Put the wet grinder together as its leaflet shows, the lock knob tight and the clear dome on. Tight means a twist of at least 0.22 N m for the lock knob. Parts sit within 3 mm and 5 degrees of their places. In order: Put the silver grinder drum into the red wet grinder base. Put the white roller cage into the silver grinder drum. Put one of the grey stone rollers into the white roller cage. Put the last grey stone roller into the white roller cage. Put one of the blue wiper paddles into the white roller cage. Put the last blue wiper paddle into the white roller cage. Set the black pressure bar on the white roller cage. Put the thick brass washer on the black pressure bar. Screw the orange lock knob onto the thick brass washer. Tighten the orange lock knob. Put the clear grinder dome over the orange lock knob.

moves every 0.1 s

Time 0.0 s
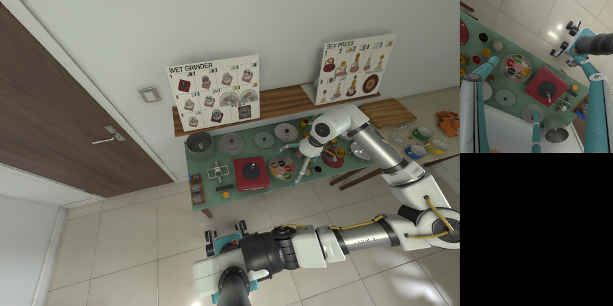C560 R576662331500600500403500476175t500404700i583548700m417548700e630607262

R499499499
B496497500
B487491500
B479486500
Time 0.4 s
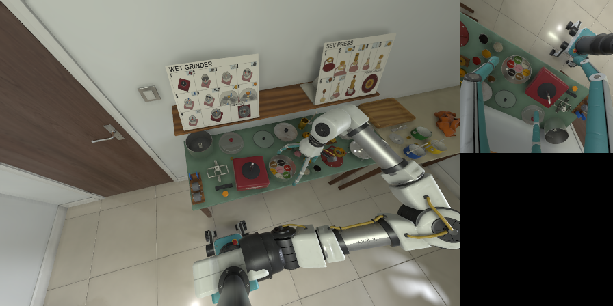C560 R578662330500600499403500476175t500404700i583548700m417548700e631608262

B479486500
B488492500
hold
hold
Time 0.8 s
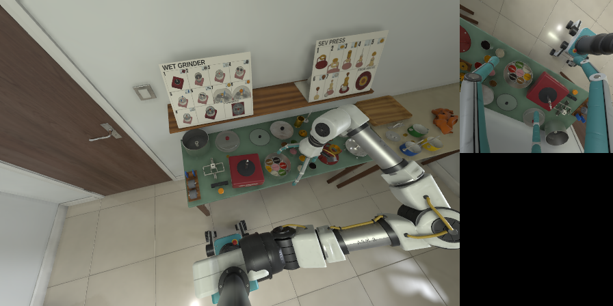C560 R575663331499600499403499476175t500404700i583548700m417548700e628608261

hold
hold
hold
hold
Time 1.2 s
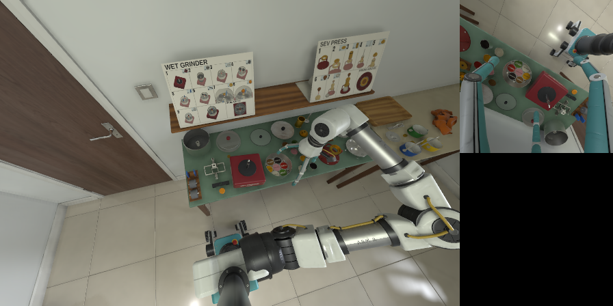C560 R576662331500600500403500476175t500404700i583548700m417548700e630607262

B500500500
R498499499
R494501498500499502500
R489503499500498505500e504508500
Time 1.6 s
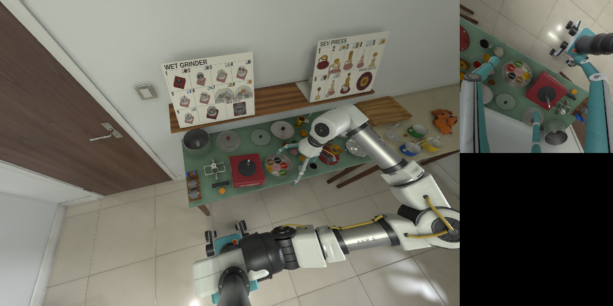C560 R575663331499600499403499475175t500404700i583548700m417548700e630607262

R485506499500496508500e506511499
R479508500501495511500e506512498
R472509500501494515500e508516499
R465509500502493518500e509519499
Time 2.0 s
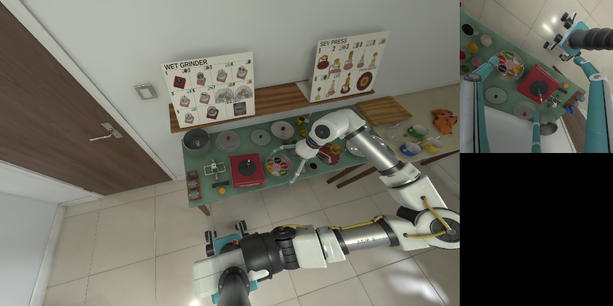C560 R568666331486599500406486470175t500404700i583548700m417548700e631610262

R460509500502493522500e510522499
R454507501502493525500e511524499
R449504502503493528500e511527500
R445499503503494531500e511529501
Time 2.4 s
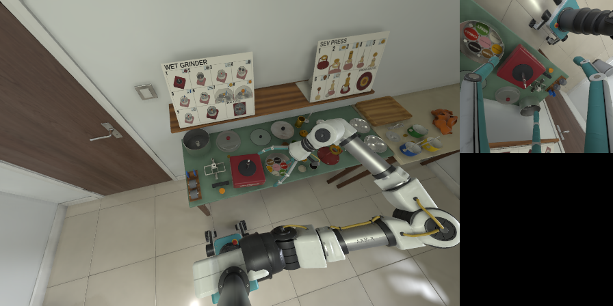C560 R551668332458591500416461462175t500404700i583548700m417548700e634616262

R442493505504496533500e511531502
R440487507504498535500e511533503
R440482511504500537500e509534506
R442476515504503538500e508536507
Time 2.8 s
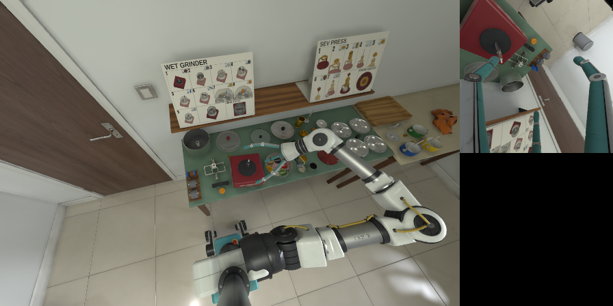C560 R529663335426567502439434457175t500404700i583548700m417548700e637626264

R444471520502506540500e507539510
R446465525500508542500e505543516
R450463529496508543500e501545524
R454466533493507541500
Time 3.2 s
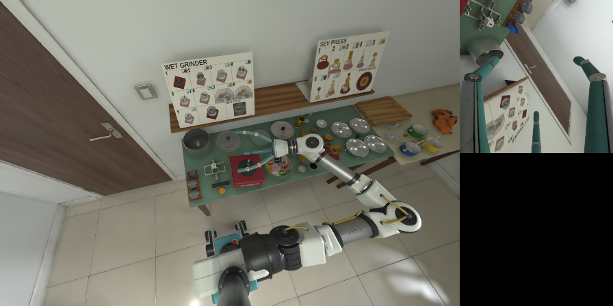C560 R510649344404526509473412461175t500404700i583548700m417548700e638640269

R458473536489506538500
R458484539485506534500
R456498540482507529500e480550546
R450515538478506523500e476547545
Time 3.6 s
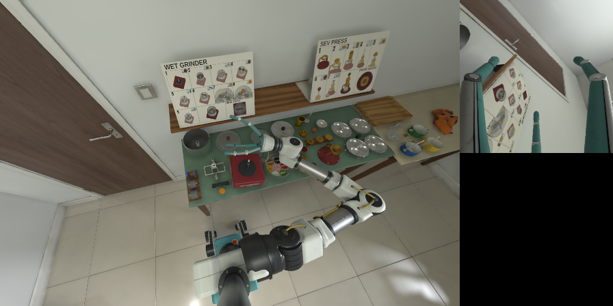C560 R496642357402489514507403478175t500404700i583548700m417548700e634659284

R442532531476505516500e471544545
R432549520473502509500e465545545
R421561506472499502500e459543546
R413562493471496494500e453536548
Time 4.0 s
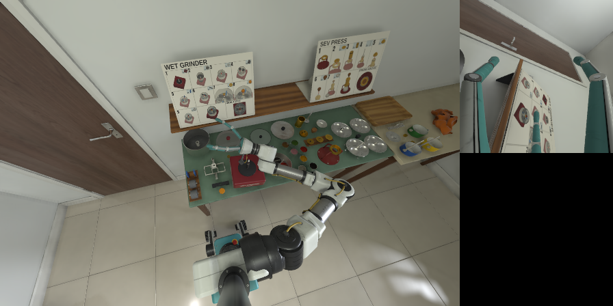C560 R474658365403484520518402508175t500404700i583548700m417548700e623674301

R411550482472493487500e450522550
R419531478475492480500e451505549
R432513476480493476500e454487547
R445502472484493473500e457474544
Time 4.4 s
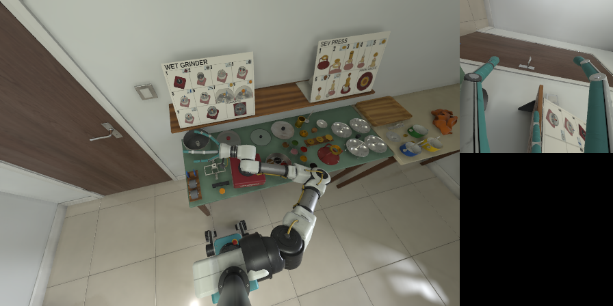C560 R448670359401508513497407536175t500404700i583548700m417548700e606680317

R456499466487493471500e458466541
R465499461489493470500e458461538
R474500456492493469500e459458533
R484502453495493468500e459456529
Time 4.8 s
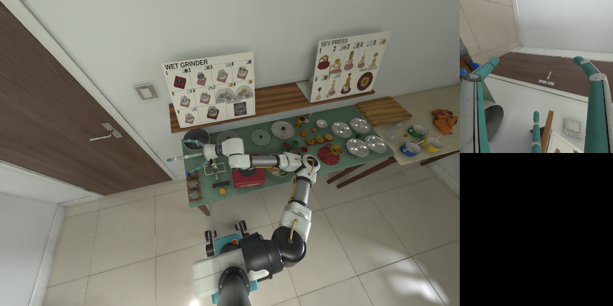C560 R437673346409541502464419546175t500404700i583548700m417548700e592669331

R493502453498493467500e458454525
R502504454500494467500e461453520
R510503457502494467500e462453516
R517503460504495468500e465453511
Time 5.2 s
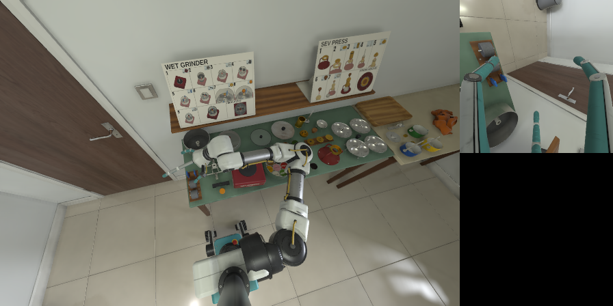C560 R439676330430572495434438543175t500404700i583548700m417548700e578653339

R523501464506495469500e467453507
R527499470508496470500e469456504
R529497474509497472500e472457501
R530495479510498474500e472462499
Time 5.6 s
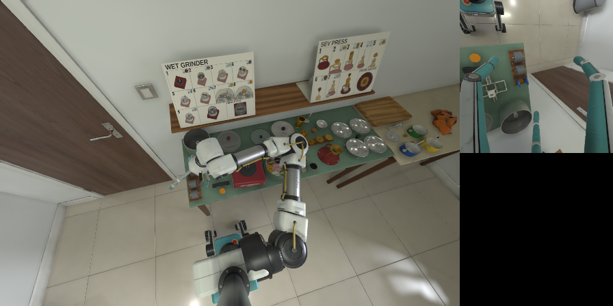C560 R450677321458591500415460535175t500404700i583548700m417548700e567638341

R529494483510498476500e477463497
R528492487510498478500e478468496
R526491489510499480500
R523491491509499483500
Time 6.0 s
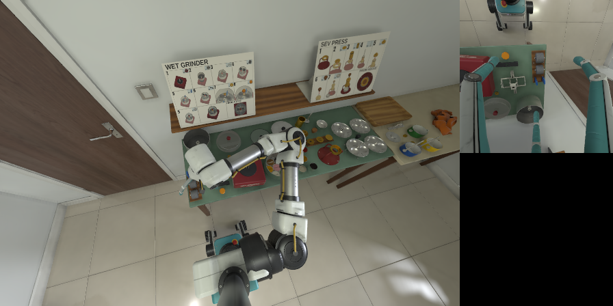C560 R462675317481598510407479530175t500404700i583548700m417548700e559626340

R519491494508500486500e487482496
R516491495506499489500
R512493497505500491500
R508494497504500494500
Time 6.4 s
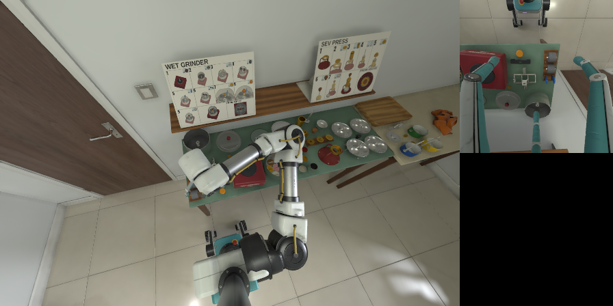C560 R468673316494598517405489528175t500404700i583548700m417548700e555620338

hold
R501498498
R500499499500500499500
hold
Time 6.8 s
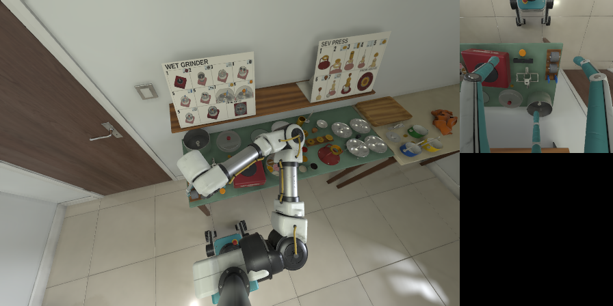C560 R469672316496598518405490528175t500404700i583548700m417548700e554618338

hold
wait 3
R498499497
hold
hold
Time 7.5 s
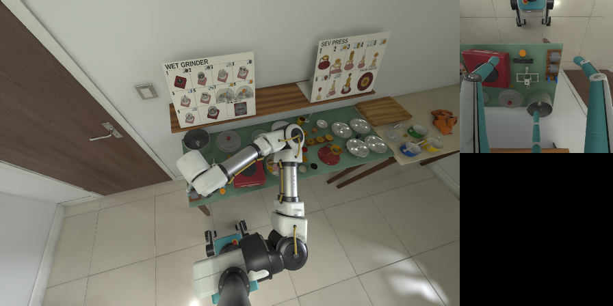C560 R469672316496598518404491528175t500404700i583548700m417548700e554618338

hold
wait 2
Rt500495497i505503497m495503497
Rt500485492i513508492m487508492
Rt500477487i519511486m481511486
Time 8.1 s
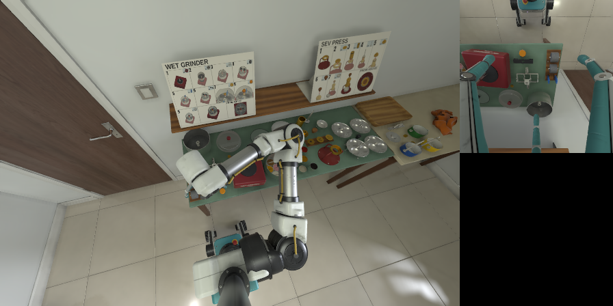C560 R469672316496598518404491528175t500392693i593554694m407554694e554618338

Rt500479487i518510486m482510486
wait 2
Ri502501499m498501499
hold
R498499501t500504502i496498502m504498502
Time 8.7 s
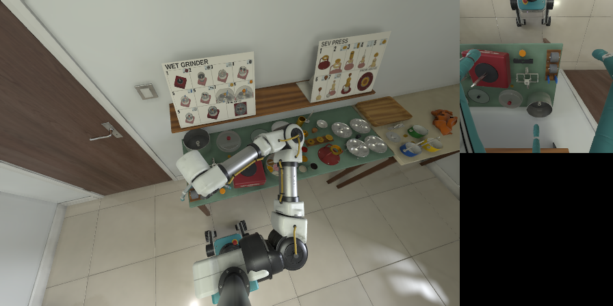C560 R469672316496598518404491528175t500376683i608562682m392562682e554618338

R496502510500501500500t500510505i490495506m510495506e506498499
R493504520501502501500t500513508i489494508m511494508e509494497
R490506528501505502500t500511506i491495507m509495507e508497498
R489507532502508503500t500510507i490494508m510494508
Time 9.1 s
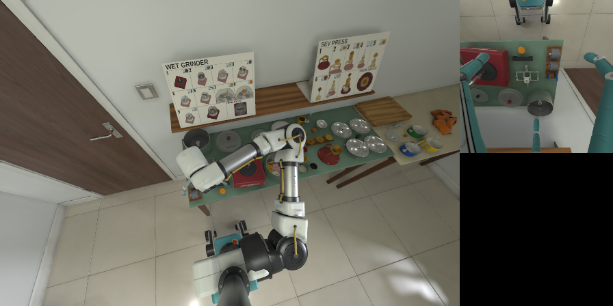C560 R467674322496598519405490530175t500390691i596556690m404556690e555617337

R488508534503513504500t500512508i490494508m511494508
R488509535504516505500t500511507i490494507m510494507
R488509534505520506500t500513504i489494504m510494504
R488510533505522507500t500513501i489494502m510494502
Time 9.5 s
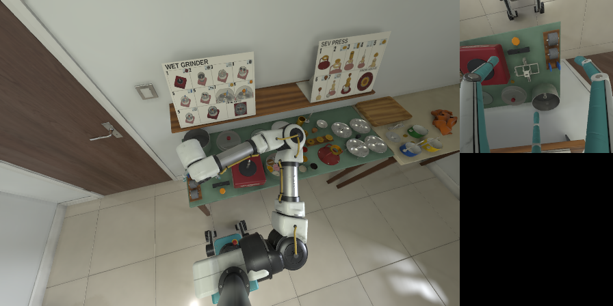C560 R463677333494597523412484545175t500405700i583548699m417548699e555619338

R488510533506524508500t500512500i491494501m510494501
R488510532506525509500t500511500i490494500m510494500
R489510532506525510500t500511500i491494500m509494500
R489511532506525511500t500511500i491495500m509495500
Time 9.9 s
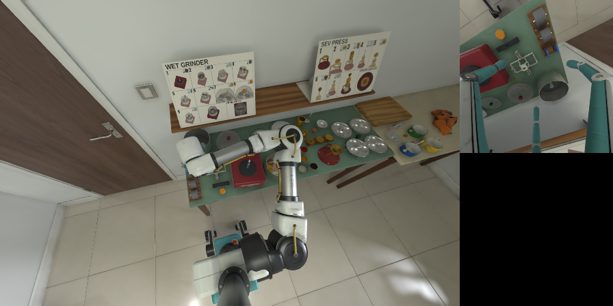C560 R460680345493595530430473567144t500422700i568539700m432539700e554622339

R489513532505525511500t500511500i491495500m509495500e500512504
R489513532505525512500t500511500i491495500m509495500e500510503
R488514532505525512500t500511500i491495500m509495500
R489515531505524512500t500511500i491495500m509495500
